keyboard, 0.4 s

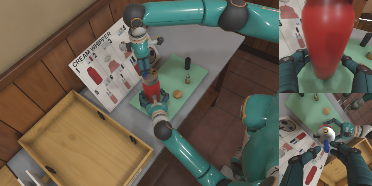R -64 634 526, 0 100 -1, 21 -1 -98, 23, tips 0 -20 145, 12 20 147, -12 19 147. L -42 825 524, -17 33 93, 98 0 18, 69, tips 0 43 145, 12 -43 146, -12 -44 147. Base. Camera 892, -10 84 54, 99 12 0

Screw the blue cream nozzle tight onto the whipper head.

R> a1 s1 q46 L> x15
